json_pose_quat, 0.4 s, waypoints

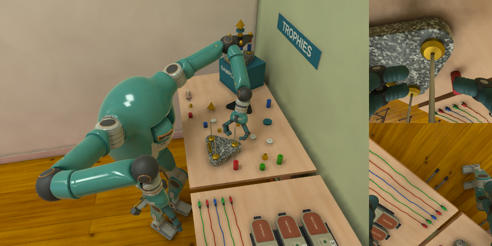R 432 -382 307, 0 1 -100, -99 14 0, 126, tips 0 -75 146, 12 74 147, -12 74 147. L 409 219 96, -3 -39 -92, 100 -8 0, 48, tips 0 34 129, 12 -31 130, -12 -31 130. Base. Camera 791 -642 1056, -47 58 -66, 83 54 -11
{"right": {"position": [0.432, -0.382, 0.307], "rotation": [0.004, -0.655, 0.755, 0.002], "gripper": 0.126, "thumb": [0.000, -0.075, 0.146], "index": [0.012, 0.074, 0.147], "middle": [-0.012, 0.074, 0.147]}, "left": {"position": [0.409, 0.219, 0.096], "rotation": [0.137, 0.720, 0.665, -0.146], "gripper": 0.048, "thumb": [0.000, 0.034, 0.129], "index": [0.012, -0.031, 0.130], "middle": [-0.012, -0.031, 0.130]}, "base": [0.000, 0.000, 0.000]}

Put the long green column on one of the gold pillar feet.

{"right": {"position": [0.433, -0.382, 0.307]}, "left": {"position": [0.411, 0.218, 0.146], "rotation": [-0.002, 0.737, 0.676, -0.002], "index": [0.012, -0.032, 0.131], "middle": [-0.012, -0.032, 0.130]}}
